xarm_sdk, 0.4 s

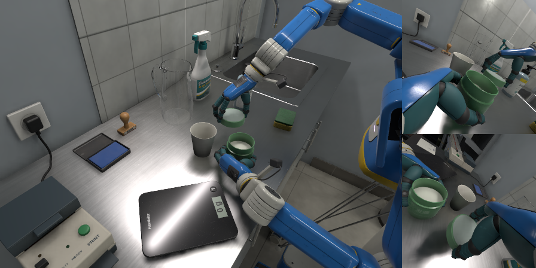R 514 155 992, -1 0 -100, 59 81 0, 75, tips 16 2 125, 21 93 127, 4 91 126. L 424 247 943, 23 -91 -34, -97 -25 0, 71, tips 15 -4 124, 21 -90 126, 4 -91 125. Camera 208 754 1461, 45 -62 -64, -79 -61 5
right.set_servo_cartesian([513.7, 155.3, 991.5, -180.0, -0.4, 143.9])
right.set_gripper_position(663)
right.move_thumb(16.1, 2.4, 125.4)
right.move_index(21.2, 93.4, 127.2)
right.move_middle(4.0, 91.1, 125.6)
left.set_servo_cartesian([423.8, 247.0, 943.3, 179.5, -70.0, -75.3])
left.set_gripper_position(631)
left.move_thumb(14.8, -3.9, 124.2)
left.move_index(20.6, -89.7, 125.6)
left.move_middle(3.9, -90.5, 125.3)

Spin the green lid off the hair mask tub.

right.set_servo_cartesian([514.0, 155.7, 937.7, -180.0, -0.3, 144.0])
right.set_gripper_position(534)
right.move_thumb(18.8, 50.3, 117.3)
right.move_index(19.2, 66.0, 127.5)
right.move_middle(5.4, 69.7, 122.3)
left.set_servo_cartesian([423.8, 247.6, 943.1, 179.5, -70.1, -75.3])
left.set_gripper_position(499)
left.move_thumb(18.4, -54.9, 111.2)
left.move_index(20.0, -56.0, 120.8)
left.move_middle(4.2, -72.8, 123.1)
